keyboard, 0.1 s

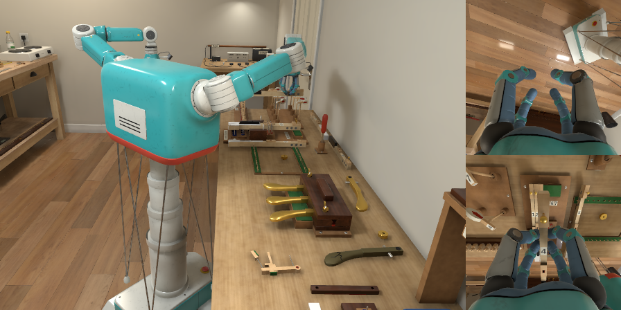R 257 391 1576, -1 100 -1, -69 -1 -73, 15, tips 0 -14 122, 15 0 122, 0 15 122, -14 0 122. L -387 392 1776, 0 100 1, 90 0 -43, 35, tips 0 25 123, 25 0 123, 0 -24 123, -24 0 123. Base. Camera 1460, 1 41 91, 100 -2 0

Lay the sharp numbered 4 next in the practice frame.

R> x15 L> w1 B 6 0 0.5
